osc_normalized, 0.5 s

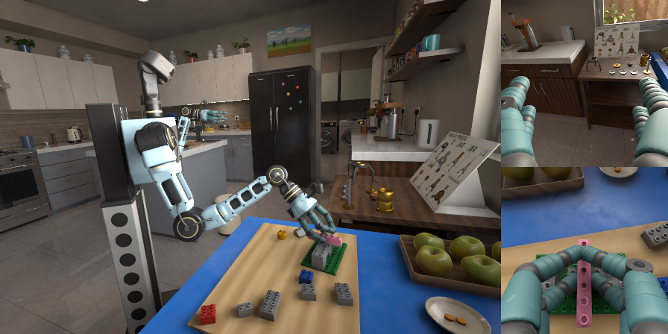R 530 -456 85, 48 -52 -70, -74 -67 0, 0, tips 19 -7 127, 19 3 126, -19 12 130, -19 -13 131. L 376 424 423, 91 -38 -19, -40 -90 -13, 112, tips 19 66 131, 19 -66 131, -19 -66 131, -19 66 131. Base. Camera 180 -997 439, 23 95 -23, 97 -25 -6

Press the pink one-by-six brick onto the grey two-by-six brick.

[0.002, 0.002, -0.002, 0.000, 0.000, 0.000, 0.82, 0.000, -0.161, 0.089, 0.000, 0.213, 0.149, 0.000, 0.203, 0.149, 0.000, -0.204, 0.150, 0.000, 0.003, -0.001, 0.000, 0.000, 0.000, -1.00, 0.000, 0.000, 0.000, 0.000, 0.000, 0.000, 0.000, 0.000, 0.000, 0.000, 0.000, 0.000, 0.000, 0.000, 0.000]
